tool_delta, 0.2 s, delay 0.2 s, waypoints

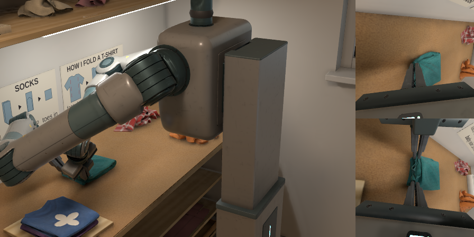R -331 850 1586, -5 76 65, 52 -54 67, 4. L -427 852 1649, 32 83 45, 40 -55 73, 5. Base. Camera 892, 0 37 93, 100 1 0

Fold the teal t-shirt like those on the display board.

R499500500500500500502 L500500500499500500501 B500500500
